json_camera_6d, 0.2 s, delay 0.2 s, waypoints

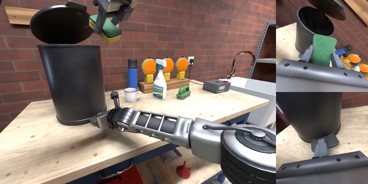R -172 107 526, -68 9 73, 70 -24 68, 0. L -109 -218 387, -54 27 80, 60 -53 59, 53. Camera 325, 0 -94 -34
{"right": {"position": [-0.172, 0.107, 0.526], "rotation": [-0.241, -0.965, -0.101, 0.696, -0.244, 0.676], "gripper": 0.000}, "left": {"position": [-0.109, -0.218, 0.387], "rotation": [-0.584, -0.802, -0.123, 0.604, -0.531, 0.594], "gripper": 0.053}}

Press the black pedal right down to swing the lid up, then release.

{"right": {"position": [-0.172, 0.130, 0.535], "rotation": [-0.273, -0.959, -0.074, 0.702, -0.251, 0.667], "gripper": 0.000}, "left": {"position": [-0.129, -0.222, 0.397], "rotation": [-0.592, -0.798, -0.113, 0.599, -0.530, 0.601], "gripper": 0.052}}
